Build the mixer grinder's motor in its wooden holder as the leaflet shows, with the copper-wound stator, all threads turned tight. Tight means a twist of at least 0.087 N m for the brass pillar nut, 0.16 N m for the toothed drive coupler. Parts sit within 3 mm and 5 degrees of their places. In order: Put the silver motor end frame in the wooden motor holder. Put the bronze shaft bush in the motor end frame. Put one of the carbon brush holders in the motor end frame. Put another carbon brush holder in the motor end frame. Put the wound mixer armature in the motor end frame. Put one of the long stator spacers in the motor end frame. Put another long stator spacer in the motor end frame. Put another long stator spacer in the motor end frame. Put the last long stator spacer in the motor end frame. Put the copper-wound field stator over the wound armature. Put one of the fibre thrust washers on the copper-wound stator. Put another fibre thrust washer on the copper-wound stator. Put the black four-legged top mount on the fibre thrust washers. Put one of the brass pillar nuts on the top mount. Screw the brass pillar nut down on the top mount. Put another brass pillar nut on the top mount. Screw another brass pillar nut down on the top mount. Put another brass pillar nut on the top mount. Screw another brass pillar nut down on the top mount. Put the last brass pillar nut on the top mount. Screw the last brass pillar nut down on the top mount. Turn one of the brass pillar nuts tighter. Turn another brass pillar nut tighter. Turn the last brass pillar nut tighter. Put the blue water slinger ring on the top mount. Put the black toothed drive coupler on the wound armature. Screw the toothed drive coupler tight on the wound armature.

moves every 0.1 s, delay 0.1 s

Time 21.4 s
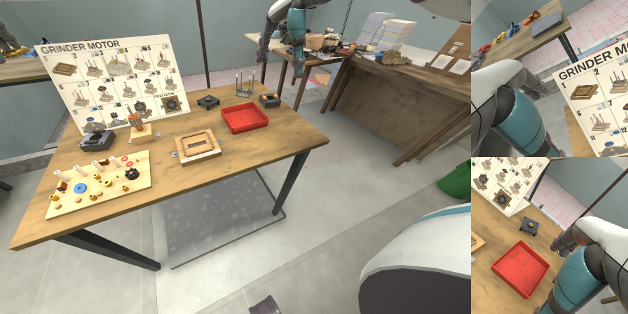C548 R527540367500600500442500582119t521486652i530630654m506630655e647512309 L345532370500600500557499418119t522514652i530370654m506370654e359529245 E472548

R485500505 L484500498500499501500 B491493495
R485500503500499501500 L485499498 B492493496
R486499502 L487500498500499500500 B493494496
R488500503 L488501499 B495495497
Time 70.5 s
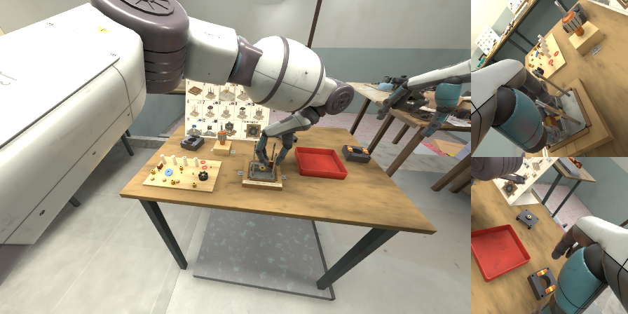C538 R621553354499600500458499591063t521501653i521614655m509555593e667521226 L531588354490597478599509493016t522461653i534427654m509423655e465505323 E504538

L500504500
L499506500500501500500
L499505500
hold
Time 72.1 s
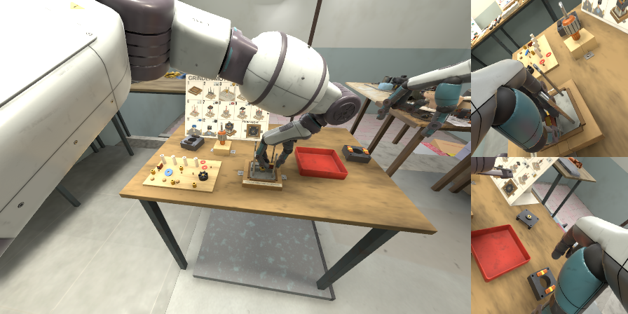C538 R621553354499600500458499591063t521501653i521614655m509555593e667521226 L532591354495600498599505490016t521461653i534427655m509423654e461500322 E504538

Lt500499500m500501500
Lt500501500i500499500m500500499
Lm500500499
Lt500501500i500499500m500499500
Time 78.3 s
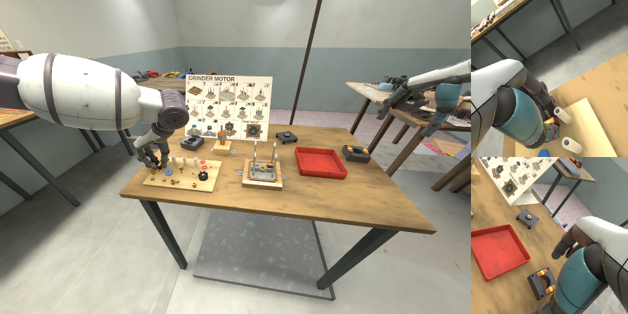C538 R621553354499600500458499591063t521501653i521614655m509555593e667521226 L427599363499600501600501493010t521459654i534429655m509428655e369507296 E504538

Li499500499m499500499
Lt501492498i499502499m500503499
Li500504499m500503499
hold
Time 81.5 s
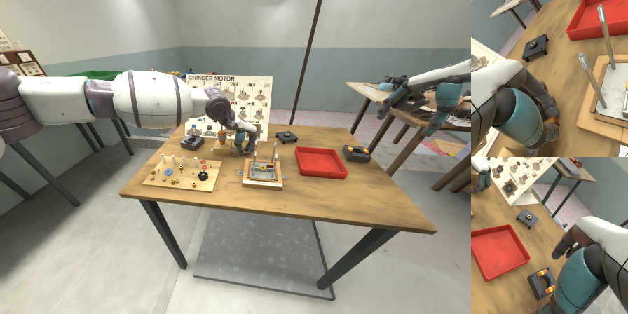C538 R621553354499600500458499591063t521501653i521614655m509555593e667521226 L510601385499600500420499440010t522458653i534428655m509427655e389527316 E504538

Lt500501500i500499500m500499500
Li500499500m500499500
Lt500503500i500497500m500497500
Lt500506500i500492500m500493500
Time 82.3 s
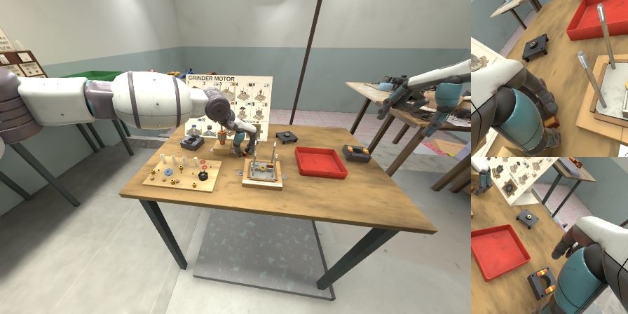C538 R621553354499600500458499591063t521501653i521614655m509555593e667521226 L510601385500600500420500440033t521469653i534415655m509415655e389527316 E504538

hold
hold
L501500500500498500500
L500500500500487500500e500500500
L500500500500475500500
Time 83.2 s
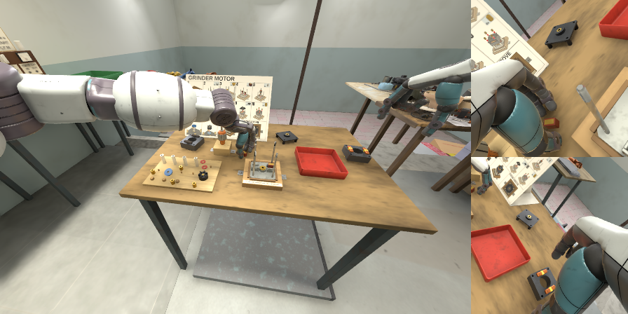C538 R621553354499600500458499591063t521501653i521614655m509555593e667521226 L510601385500600500459500409037t521471653i533414655m509413655e394524318 E504538

L501500500501453501500e536491514
L501501500501449501500
L501499500500446502500e555496518
L500500500500451502500
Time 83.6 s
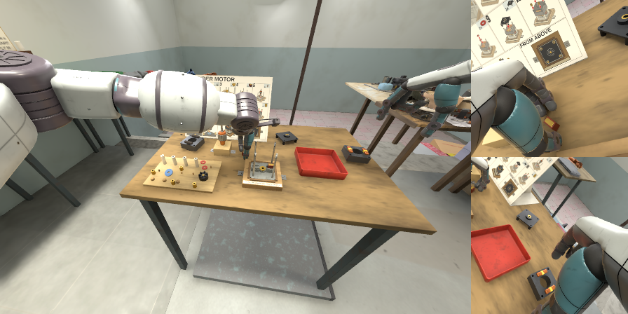C538 R621553354499600500458499591063t521501653i521614655m509555593e667522226 L510602385502600500527499404037t521471653i533414655m509413655e410524324 E504538

L501499500500470503500
hold
L499500499500498502500
hold
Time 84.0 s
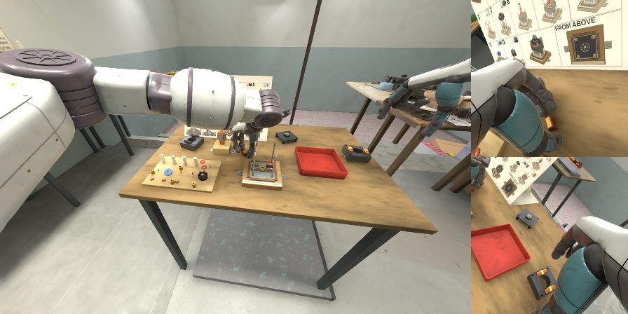C538 R621553354499600500458499591063t521501653i521614655m509555593e667521226 L510601385500600500560500420037t521471653i533414655m509413655e419523326 E504538

L500500500
Lt500497500i500503500m500503500
L499501500500501500500t500496499i500503499m500502499
L499502500500502500500t500494499i500504499m500503499
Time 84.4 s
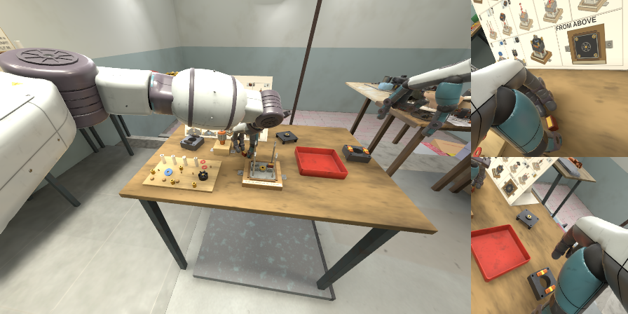C538 R621553354499600500458499591063t521501653i521614655m509555593e667521226 L510601385499600500560501420035t521470653i533415655m509414655e419523326 E504538

Lt500497500i500503500m500503500
Lt500498500i500504500m500504500
L500500500t500498500m500504500
Lt500497500i500505500m500505500
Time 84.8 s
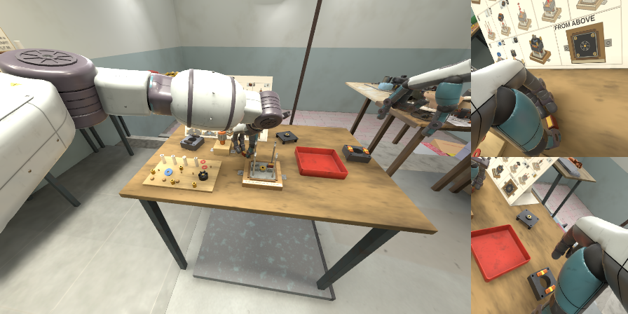C538 R621553354499600500458499591063t521501653i521614655m509555593e667521226 L510601385499600500559501419026t521465653i533419654m509418654e418524326 E504538

Li500504500m500504500
Lt500497500i500504500m500504500
Lt500497500i500505500m500505500
Lt500500501m500505500
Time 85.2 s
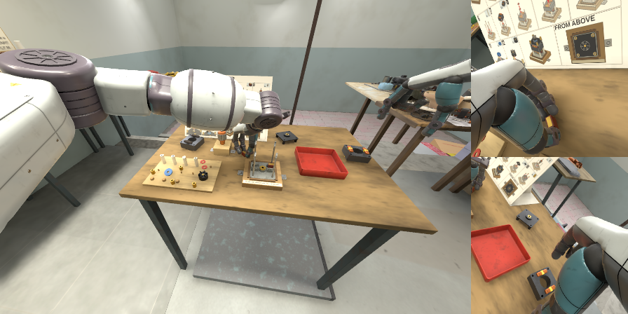C538 R621553354499600500458499591063t521501653i521614655m509555593e667521226 L509601385499600500559501419019t522463653i533424655m509423654e418524326 E504538

Lt500502500i501500500m500505500
Lt500497499i500501499m500500499
Lt501492498i500501499m500500499
Lt500494499
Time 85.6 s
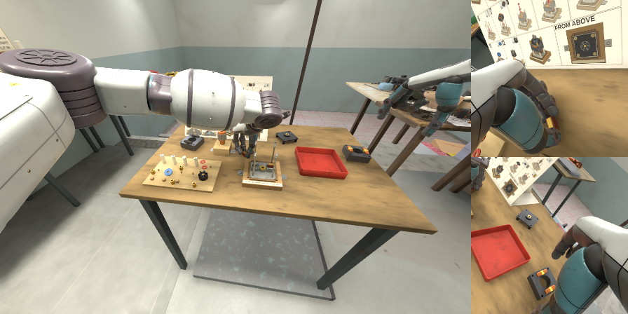C538 R621553354499600500458499591063t521501653i521614655m509555593e667521226 L509601385499600500559501419018t522464653i534426654m509426654e418524326 E504538

Lt500496500
Li499502500
Lt500497499
Lt500496499i499503500m500503500
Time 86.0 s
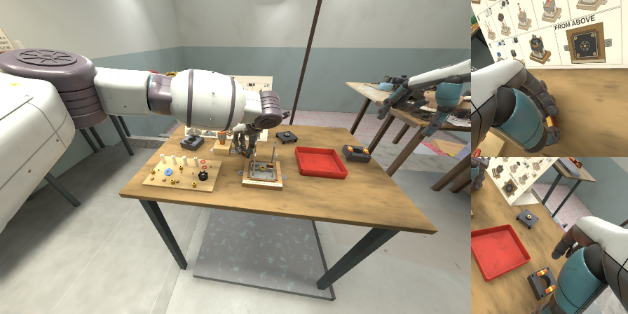C538 R621553354499600500458499591063t521501653i521614655m509555593e667521226 L509601385499600500559501419017t522462653i534425655m509425654e418524326 E504538

L500499500t500495499m500503499
L500492500500502500500e498491498
L500483500500506500500i500503499
L500471499501516499500
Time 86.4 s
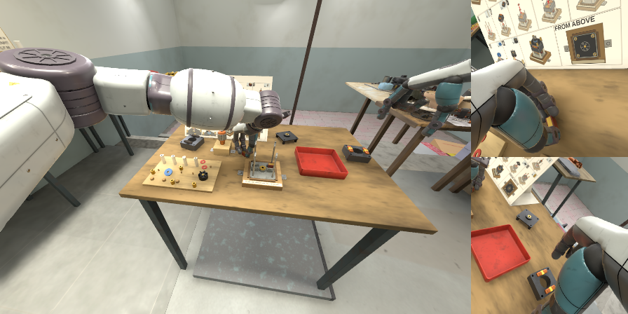C538 R621553354499600500458499591063t521501653i521614655m509555593e667521226 L510599385499600501557501418016t521462653i533426655m509425654e417521325 E504538

L499464498502525499500
L499463497504531499500t500494498e464483485
L500468494504533499500e461485483
L501471492504534499500i499503499e462491483
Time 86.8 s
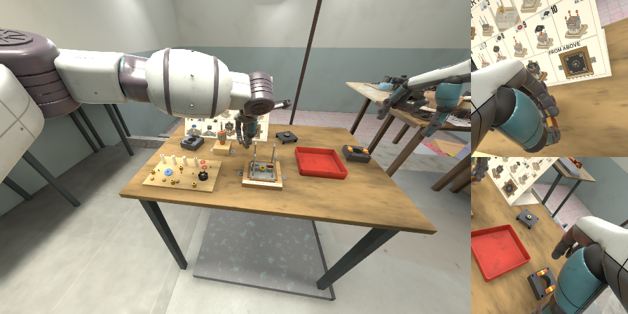C538 R621553354499600500458499591063t521501653i521614655m509555593e667521226 L510585384500600504523504403016t521462653i534426655m509425654e404514320 E504538

L501473491504534499500t501494499e464495483
L501478488503534500500e464500483
L502479486503533500500e468501484
L503480485504533500500e473500485
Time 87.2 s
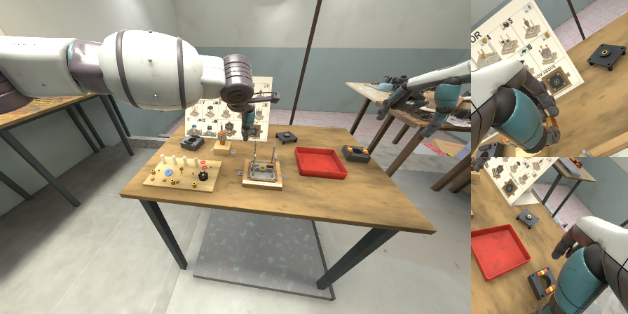C538 R621553354499600500458499591063t521501653i521614655m509555593e667521226 L510575380502600509474509404016t521462653i533426655m509425654e390513313 E504538

L504482483505534501500
L504485481504534502500
L504486481504533502500
L504487480504533502500e486504492
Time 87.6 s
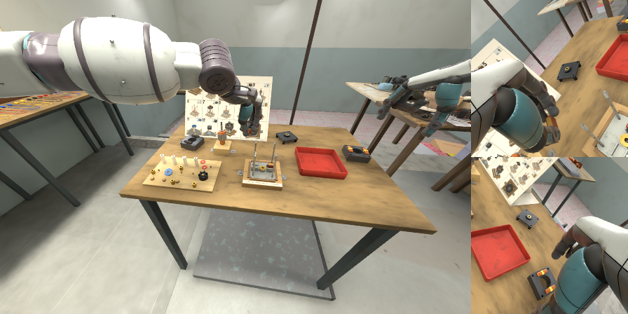C538 R621553354499600500458499591063t521501653i521614655m509555593e667521226 L512567373504599514432513428016t521462653i533426655m509425654e381513308 E504538

L505488478504534502500e489504494
L506487477505534503500
L507491475505533504500
L507499473504532504500
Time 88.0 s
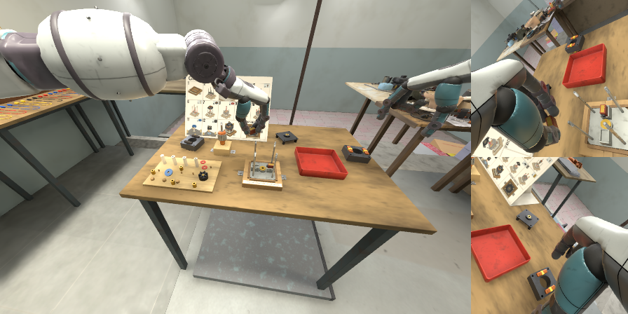C538 R621553354499600500458499591063t521501653i521614655m509555593e667521226 L515562363507598519406513469016t521462653i533426655m509425654e379516307 E504538

L507510474504530504500e505517507
L505528482503525504500e505522508
L503544490502519503500e505525508
L501553496500511502500
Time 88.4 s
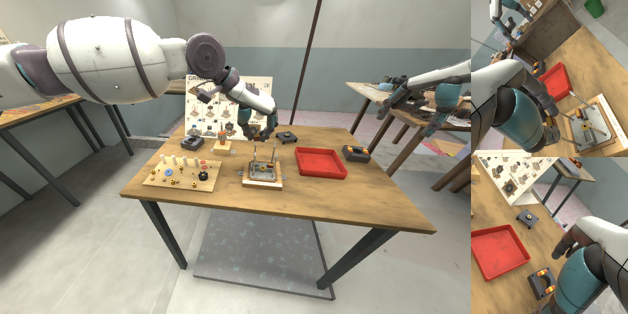C538 R621553354499600500458499591063t521501653i521614655m509555593e667521226 L517569355509597522401508508016t521462653i533426655m509425654e380525310 E504538

L500550499
L500538500
L500523499e501507501
L500509499e500501500
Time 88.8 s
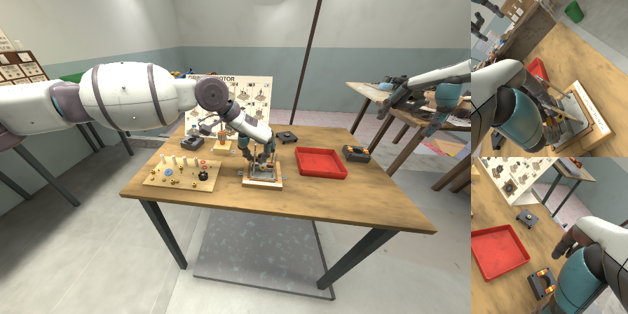C538 R621553354499600500458499591063t521501653i521614655m509555593e667521226 L517587354510597522401507515016t521462653i533426655m509425654e380533311 E504538

hold
hold
hold
L501502500500499500500
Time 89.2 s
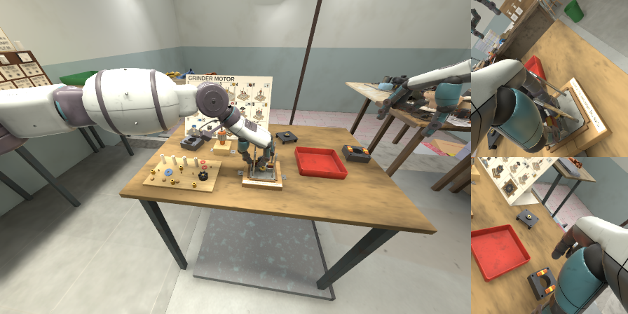C538 R621553354499600500458499591063t521501653i521614655m509555593e667521226 L517589354510597522401507515016t521462653i533426655m509425654e380533311 E504538

L502503500500498500500
L502504501
L502504501501499500500
hold
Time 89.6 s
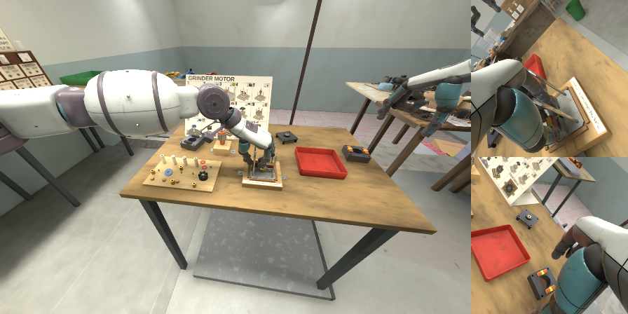C538 R621553354499600500458499591063t521501653i521614655m509555593e667521226 L518590354509597522401506513016t521462653i533426655m509425654e381533311 E504538

L499501499
L497500498
L496501498499500500500
L498501501493501502500
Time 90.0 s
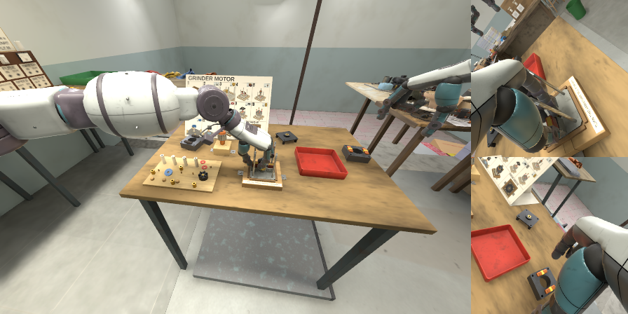C538 R621553354499600500458499591063t521501653i521614655m509555593e667521226 L517591354509597522401507512016t521462653i533426655m509425654e380533311 E504538

L500502504487501503500
L501502506484502504500
L501502507484502504500e520504512
L501501504490501503500
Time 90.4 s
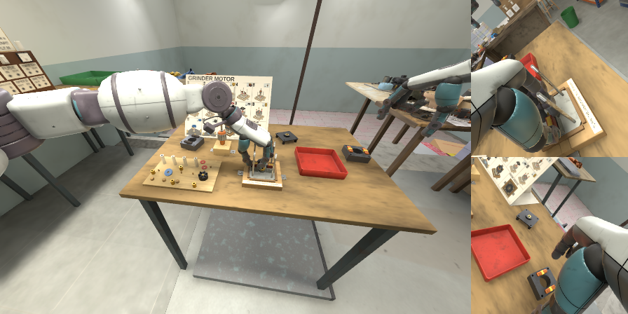C538 R621553354499600500458499591063t521501653i521614655m509555593e667521226 L517591355505600501401504514016t522461653i534425655m509425654e386536315 E504538

hold
hold
Lt500496499i500503499m500502500
Lt500499500i500501500m500501500
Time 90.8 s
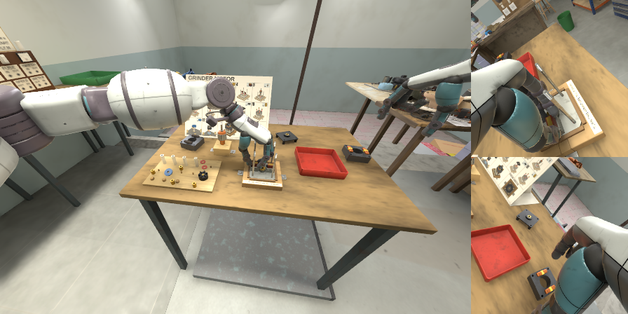C538 R621553354499600500458499591063t521501653i521614655m509555593e667521226 L517591355503600499401504514016t522461653i534426655m509425654e388535316 E504538

Lt500501500i500499500m500499500
hold
Lt500501500i500499500m500498500
Lt500501500i500499500
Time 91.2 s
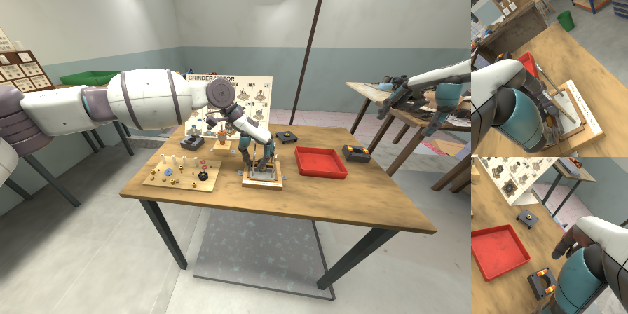C538 R621553354499600500458499591063t521501653i521614655m509555593e667521226 L517591355503600499401504514018t522463653i534424655m509424654e387535316 E504538

Lt500503500i500497500m500496500
Lt500505500i499492500m500492501
Lt500504500i499492500m500491501
Lt500502500i500495500m500496501
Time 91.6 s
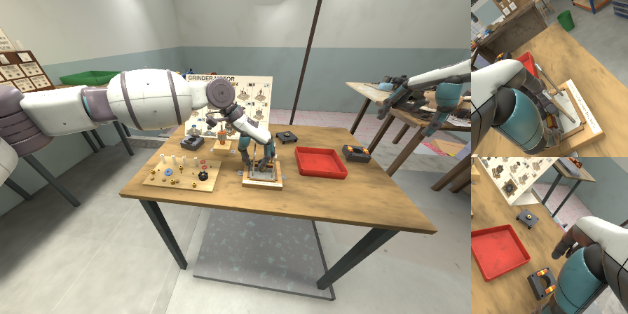C538 R621553354499600500458499591063t521501653i521614655m509555593e667521226 L517591355503600499401503514029t521467654i533418655m509417655e387535316 E504538

Li500499500
Li501501500m500502500
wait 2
L500492500
L500483500t500499500
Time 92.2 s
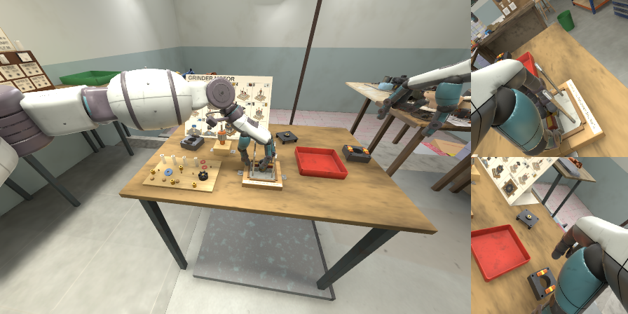C538 R621553354499600500458499591063t521501653i521614655m509555593e667521226 L517590355503600499401503514030t521467653i534417655m509417655e387535315 E504538

L500467500e501484499
L500456500t500501500i500499500m500499500e502479499
L500447501500497500500t500505500i500496500m500495500e502474498
L497450503499493500500t500508500i500492500m500492500e498473495
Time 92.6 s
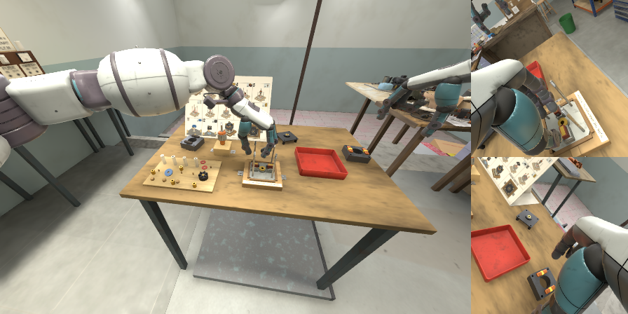C538 R621553354499600500458499591063t521501653i521614655m509555593e667521226 L517573355503600499401504512032t521468654i534416655m509416655e388527315 E504538

Re500498499 L490459513499485500500t500510500i500490500m500490500e491473490
L481474522499477501500t500509500i500491500m500491500e486476487
L476487528499469501500e482478484
L474493531500465501500e482475482
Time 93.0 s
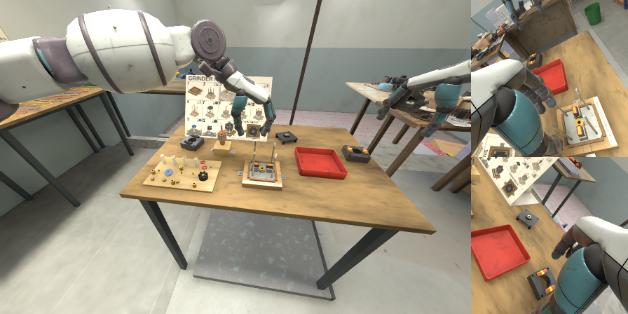C538 R621553354499600500458499591063t521501653i521614655m509555593e667521226 L512561361503600498401503487052t521478654i534406655m509406655e385519312 E504538

L475497531500463501500t500502500
L476497529500463502500
L477497528501463502500e496474488
L477498529501463502500e501474491
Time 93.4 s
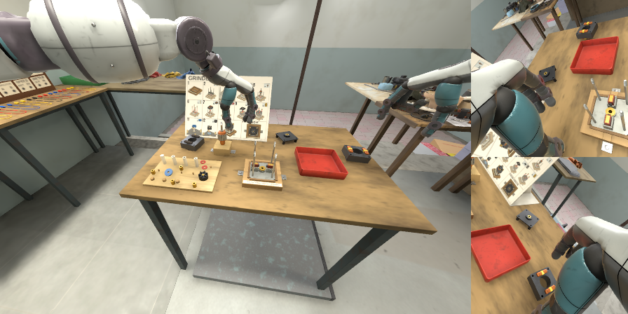C538 R621553354499600500458499591063t521501653i521614655m509555593e667521226 L500559376502600498426500433056t521480654i534404655m509404655e379507304 E504538

L475498531501463501500e503487497
L474499532501464502500e504498502
L476507530501468502500e508499505
L480514526501474502500
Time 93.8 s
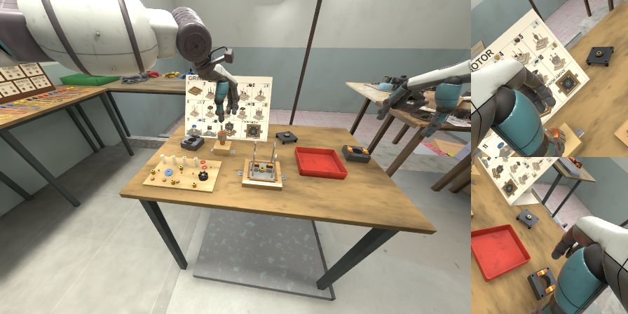C538 R621553354499600500458499591063t521501653i521614655m509555593e667521226 L489559388502600499469499405056t521480654i534404655m509404655e380503304 E504538

L488517516501482502500
L495517507501490502500
L499512501501496501500
L500505500
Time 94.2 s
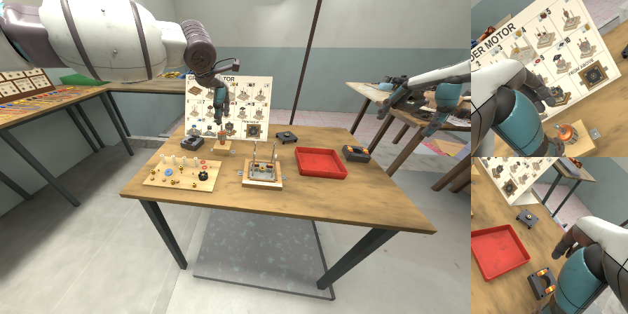C538 R621553354499600500458499591063t521501653i521614655m509555593e667521226 L486566393500600499486499401056t521480654i534404655m509404655e382504306 E504538

hold
hold
L501506501501500501500
L501513501
L500523501e501506503
